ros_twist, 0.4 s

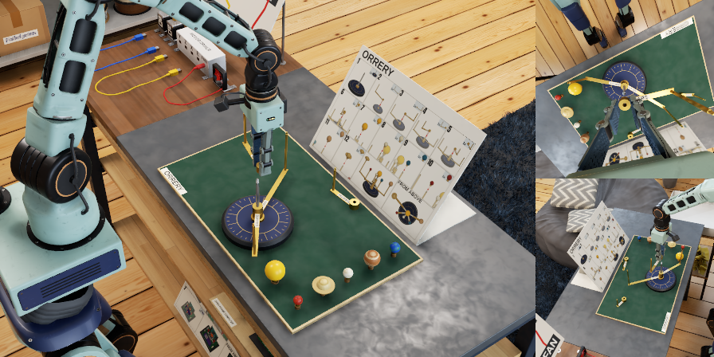R 457 -40 201, 0 0 -100, 17 98 0, 23. Base. Camera -186 -1033 1242, 41 61 -68, 84 -55 1

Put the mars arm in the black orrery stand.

twist: {linear: {x: -0.020, y: 0.006, z: -0.037}, angular: {x: 0.00, y: 0.00, z: 0.02}}
gripper: {position: 0.000}
cmd_vel: {linear: {x: 0.000, y: 0.000}, angular: {z: 0.000}}
